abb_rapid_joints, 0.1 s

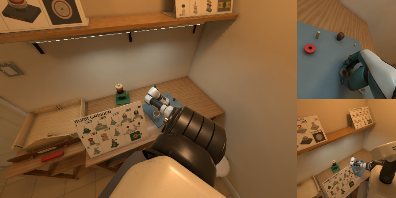R joints 5 37 62 10 -96 128, 247 -617 27, 0 0 -100, -80 -61 0, 17, tips 15 30 124, 24 63 126, 6 61 125, -10 40 61, -21 39 55. Torso joints 442. Base. Head -55 49. Camera 36 -70 772, 38 -54 -75, -82 -58 0
MoveAbsJ [5.4,37.4,61.9,9.6,-95.8,128.3], vmax, fine, tool0;
g_MoveTo 17.1;
Set_thumb [14.9,29.9,124.0];
Set_index [24.4,63.2,125.6];
Set_middle [6.0,60.8,124.5];
Set_ring [-9.7,40.0,60.5];
Set_little [-21.1,39.4,54.8];
Set_torso [442.2];
Set_base [0.0,0.0,0.0];
Set_head [-54.7,48.5];

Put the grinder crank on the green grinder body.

g_MoveTo 2.3;
Set_thumb [16.8,41.8,120.7];
Set_index [22.9,54.7,122.9];
Set_middle [5.9,58.2,123.3];
Set_ring [-9.7,40.5,57.8];
Set_little [-20.8,39.8,53.3];
Set_base [-0.1,0.0,0.0];
